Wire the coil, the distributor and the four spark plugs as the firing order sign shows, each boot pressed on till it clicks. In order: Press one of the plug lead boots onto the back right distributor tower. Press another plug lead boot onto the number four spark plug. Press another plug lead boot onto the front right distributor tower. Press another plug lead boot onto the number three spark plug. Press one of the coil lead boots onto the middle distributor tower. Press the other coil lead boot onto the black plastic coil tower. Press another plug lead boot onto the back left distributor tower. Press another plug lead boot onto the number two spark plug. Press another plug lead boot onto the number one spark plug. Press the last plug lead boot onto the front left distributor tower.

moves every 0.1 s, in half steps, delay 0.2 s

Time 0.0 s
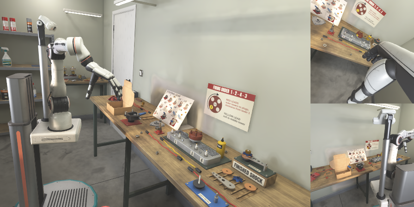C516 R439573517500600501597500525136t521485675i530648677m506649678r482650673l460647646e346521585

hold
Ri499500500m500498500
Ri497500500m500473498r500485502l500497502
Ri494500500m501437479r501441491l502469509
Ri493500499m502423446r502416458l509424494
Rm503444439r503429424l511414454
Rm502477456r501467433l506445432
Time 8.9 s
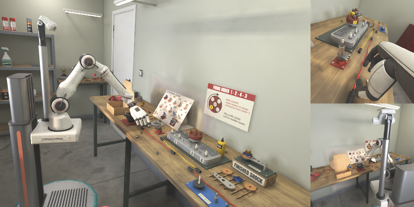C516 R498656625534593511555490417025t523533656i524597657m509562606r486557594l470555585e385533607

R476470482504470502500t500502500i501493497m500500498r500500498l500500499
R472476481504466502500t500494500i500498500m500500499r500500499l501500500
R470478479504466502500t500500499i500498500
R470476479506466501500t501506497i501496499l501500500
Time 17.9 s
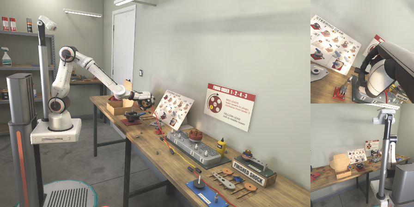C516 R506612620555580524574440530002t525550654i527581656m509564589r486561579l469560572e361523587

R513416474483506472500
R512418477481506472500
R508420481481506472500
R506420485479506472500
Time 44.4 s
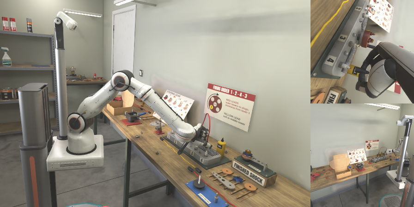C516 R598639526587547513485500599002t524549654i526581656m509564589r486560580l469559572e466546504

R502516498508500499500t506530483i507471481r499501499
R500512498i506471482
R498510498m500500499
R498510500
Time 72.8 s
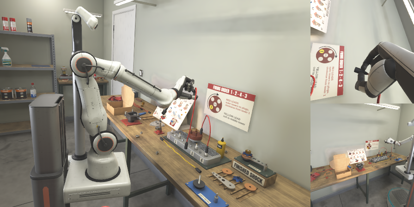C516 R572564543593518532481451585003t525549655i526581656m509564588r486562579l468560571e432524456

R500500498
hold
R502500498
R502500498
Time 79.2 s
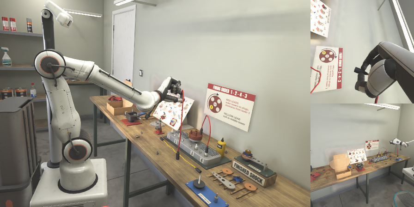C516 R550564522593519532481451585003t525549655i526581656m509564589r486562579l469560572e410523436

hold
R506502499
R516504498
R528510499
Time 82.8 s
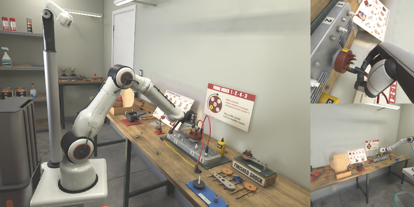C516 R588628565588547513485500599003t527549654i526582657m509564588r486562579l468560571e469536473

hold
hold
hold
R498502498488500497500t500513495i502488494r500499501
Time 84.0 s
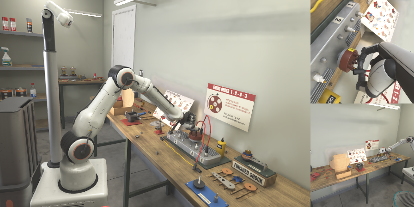C516 R588632565589545508486511598001t523550654i532580656m509564589r486562579l468560572e469537475

Rt507523489i503483490m500500501l501500501
Rt507526487i504480488
Rt507528485i502476485
Rt507530483i499474482
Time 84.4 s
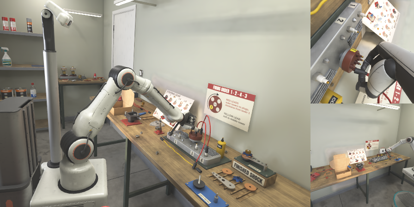C516 R588633564589545508486511598001t524549654i533579656m509564588r486562579l469560572e470538475

Rt509532482i503473482
R500496502
R500484504
R500474504504500500500
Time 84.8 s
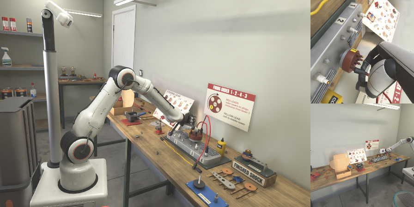C516 R588633564589545508486512598001t524550654i526580656m509564589r486562579l469560572e470538475

R498466502508500501500
R498472498512500503500
R500484496515500504500t505529484i506475484m500500499
R499494494515500504500t503525487i505478486
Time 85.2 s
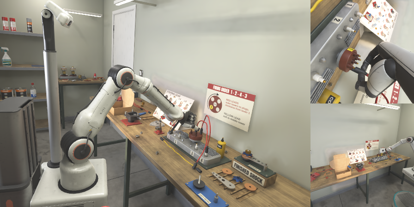C516 R587629565589545510485508599001t527550654i526580656m509564589r486562579l469560572e468536473

Rt503526486i505477485
Rt503524488i505478487
Rt503526486i505477485
Rt502522489i504480488m500501499r499500498l500501499
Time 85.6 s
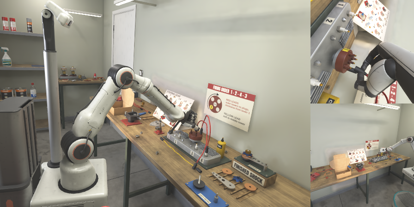C516 R588628565587547513485500599001t528550654i526581656m509564588r486562579l469560572e469536473

Rt501518492i503484491m500501498r499501498l500501498
Rt501514494i502487493m500500499l500501499
R500498498498500498500l501500500
R498500498493500491500m500499502r500499501l501499501
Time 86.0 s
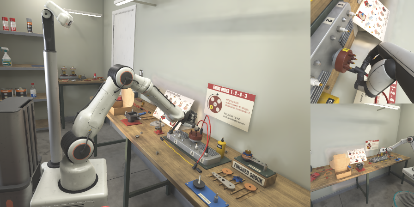C516 R588628565587547513485500599002t528550654i526581656m509565587r485562578l468561570e469536473

R498502498490500483500
R496502498488500481500t501516493i503485492l501499501
R498502498490500483500t501514494i503486493
R498506500495500490500
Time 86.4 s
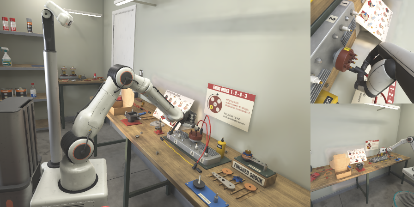C516 R588628565591540511485507599001t528550654i526581657m509564588r485561579l468560571e468536474

R498510498
R500510498i502486492
R500510496
R498512498
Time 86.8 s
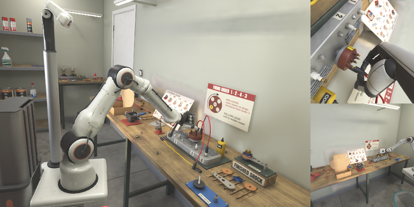C516 R588630565593535509486511598001t528550654i527581657m509564588r485561579l468559571e469537475

R498510498
hold
R498500496
R498500496
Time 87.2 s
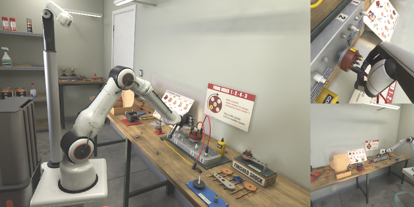C516 R588633565593535509486511598001t528550654i526581657m509564588r485561579l468559571e470538476

hold
Rt501517492i504483490l501500501
Rt501519491i504482489
R500504496t501523488i504477485
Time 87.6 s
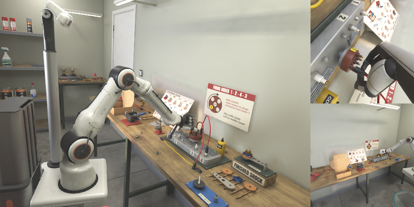C516 R588633565593535509486511598001t527550654i526581657m509564588r485561579l468559572e470538476

R499512492t502526486i501473482
R499520488t503528483i501471479
R499524490t505529483
R501528490
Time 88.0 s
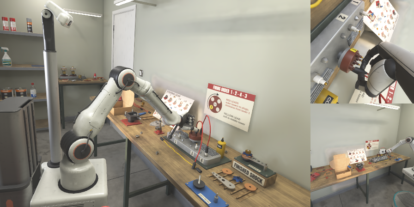C516 R588633565593535509486511598000t525551654i526581656m509564588r485561579l469559572e470539476

R501530488
R501530488t504529483i507471481
R501524488
hold
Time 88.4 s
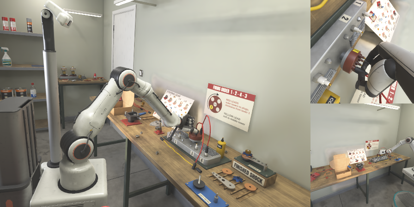C516 R588636565593535510486510598000t525551654i526582656m509564588r485561579l469559572e472540477

hold
R501514492
R499504494
R500496496
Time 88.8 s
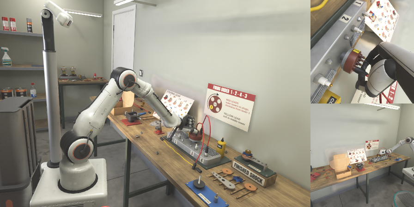C516 R588636565593535510486510599000t525551654i526582656m509564588r485561579l469559572e471539477

R500490496
R500490496
hold
hold
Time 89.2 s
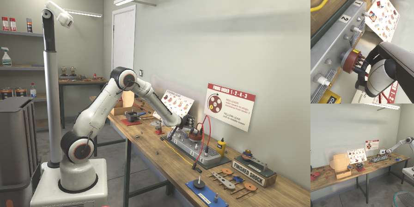C516 R588635565593536509486511598000t526551654i526582656m509564588r485561579l469559572e471539476

Rt501516492i503484491
Rt499500500i500499500l500500501
Rt500499500i500501500l500500501
R500492496500500498500t500498500i500501500l501500500
Rt500498499i500501499l501500500
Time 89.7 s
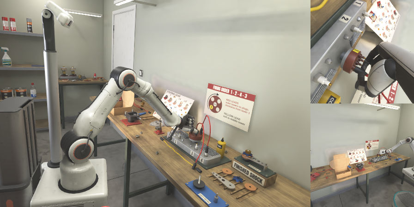C516 R588635565593536509486511598003t526550655i525584657m509564588r485561579l468559572e471539476

Rt500498499i500501499
Rt499491501i499508499m500498506r500498505l501498503
Rt498491500i498511499m500497510l501498504
Rt498494501i499508500m500498512r500497510l501497508
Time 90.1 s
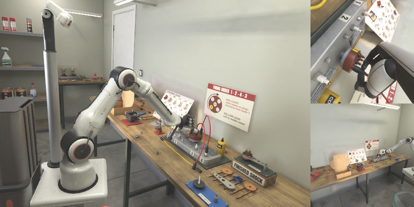C516 R588634564593535509486511598008t526546654i525587656m509563590r486561580l468559573e471539476

Rt499498500i500502500m500500509r500499506l501499505
Rm500501506r500500505
Rm500501504r500500503l501500502
Rr500500503l501500502
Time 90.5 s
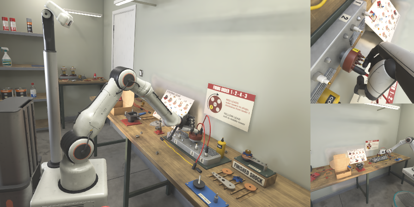C516 R588634565593535509486511598017t524540655i524594656m509562603r486558589l469556580e471539476

Rr500500503l500500502
Rr500499502l500500503
Rr500499502
hold
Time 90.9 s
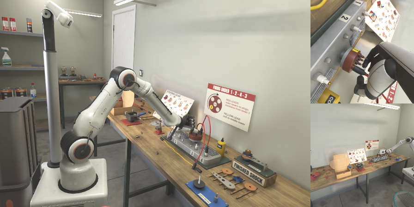C516 R588634565593535509486511598017t524540655i524594656m509562605r486558592l469556583e471539476

R494496497
R487496495
R479496488
R469498477
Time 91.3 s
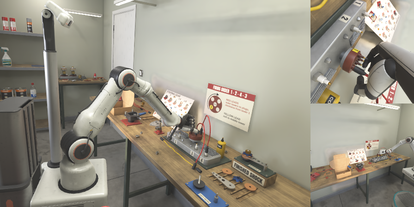C516 R587634564593535509486511598017t524540655i524594656m509562605r486557594l469556584e470538476

R464504462
R468508443500502502500
R474516424501506506500
R480522412499508510500
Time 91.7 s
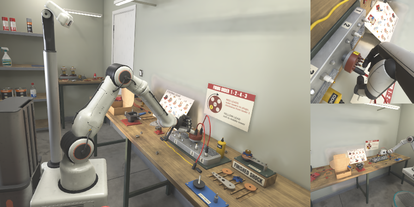C516 R580635557593535509486511598017t524540655i524594656m509562605r486557594l469556584e466534472

R484524407500512514500
R484524405500516518500
R484524403500516522500
R486524403500518522500
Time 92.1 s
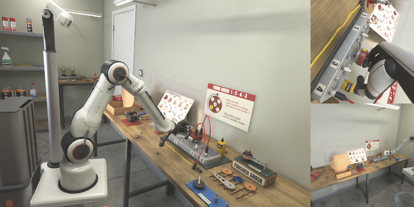C516 R575641538590544502493510599017t524540655i524594656m509562605r486557594l469556584e462530465

R486524405500518522500
R484526405498518522500
R486522409498518520500
R487520419500516518500
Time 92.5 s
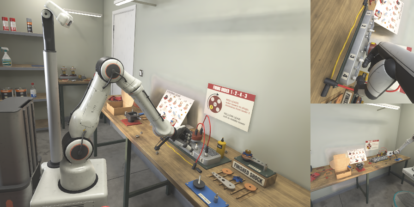C516 R571647517581558493503508600017t524540655i524594656m509562605r486557594l469556584e458527458

R489516435500512516500
R493512454499510512500
R495504474
R497500488498504502500
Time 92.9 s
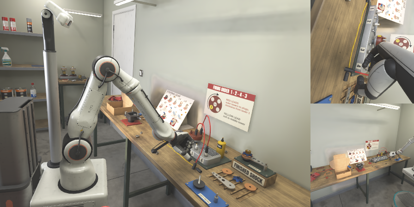C516 R568652503573567486511508599017t524540655i524594656m509562605r486557594l469556584e456526454

R500498496
hold
hold
hold
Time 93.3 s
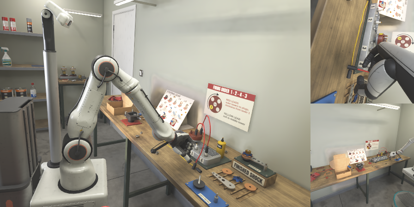C516 R568652501572568485512509599017t524540655i524594656m509562605r486557594l469556584e455526453

R507512505496498502500
R516526514493496507500
R529544523489496511500
R535552526489494513500
R534548518491494511500
